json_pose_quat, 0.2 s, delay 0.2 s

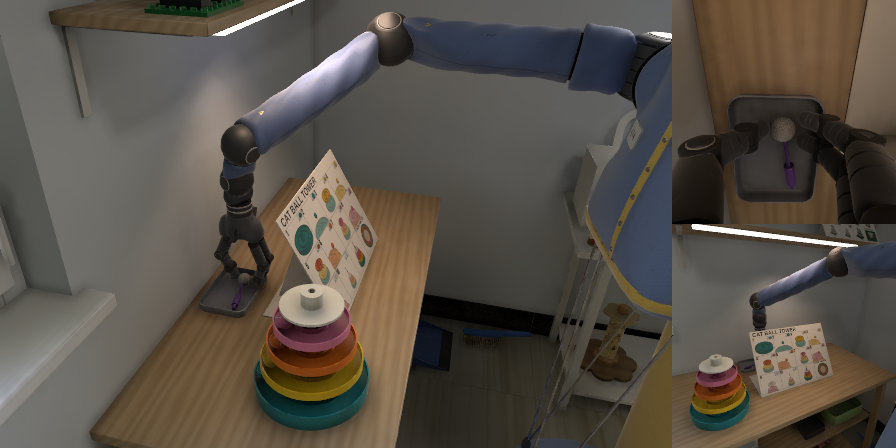R 946 -113 36, -1 0 -100, -99 17 1, 32, tips 0 -28 176, 15 27 178, -15 26 178. Camera 584 960 827, 11 -86 -50, -99 -14 2
{"arm": {"position": [0.946, -0.113, 0.036], "rotation": [0.004, 0.646, -0.763, -0.001], "gripper": 0.032, "thumb": [0.000, -0.028, 0.176], "index": [0.015, 0.027, 0.178], "middle": [-0.015, 0.026, 0.178]}}

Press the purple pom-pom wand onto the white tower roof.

{"arm": {"position": [0.950, -0.114, 0.031], "rotation": [0.002, 0.646, -0.763, 0.001], "gripper": 0.034, "thumb": [0.000, -0.029, 0.176], "index": [0.015, 0.028, 0.178], "middle": [-0.015, 0.027, 0.178]}}
